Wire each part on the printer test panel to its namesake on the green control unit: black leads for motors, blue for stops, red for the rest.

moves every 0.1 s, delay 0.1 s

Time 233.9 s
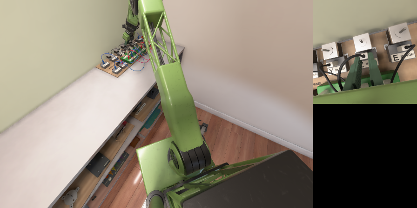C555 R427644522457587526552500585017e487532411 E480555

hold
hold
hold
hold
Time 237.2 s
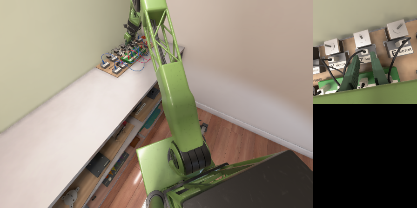C555 R430641519454585527552501585027e490527408 E480555

R512461493500500500538
R512462493
R511461493500500500540
R511460493500500500540
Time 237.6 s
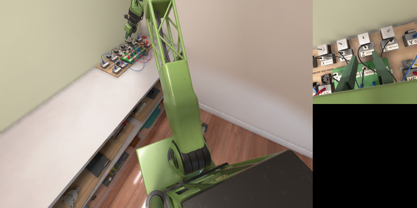C555 R435623516454585527552501585043e495517401 E480555

R510463494500500500540
R507478496499499500533
R503494499
R500501501500500500500
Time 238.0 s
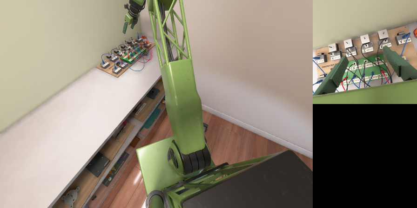C555 R439608514454585527552501586100e499510395 E480555

hold
hold
hold
hold
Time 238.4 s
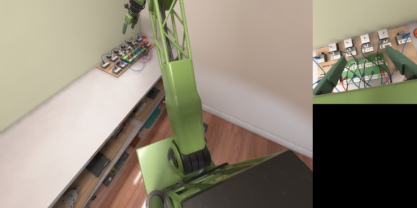C555 R440609514454585527552501586104e499510395 E480555

hold
hold
hold
hold
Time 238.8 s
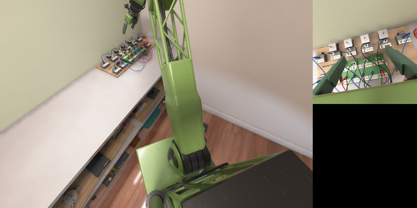C555 R440609514454585527552501586104e499510395 E480555

hold
hold
hold
hold
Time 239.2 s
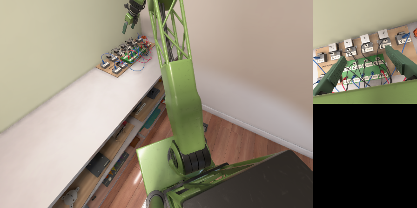C555 R440609514454585527552501586104e499510395 E480555

done
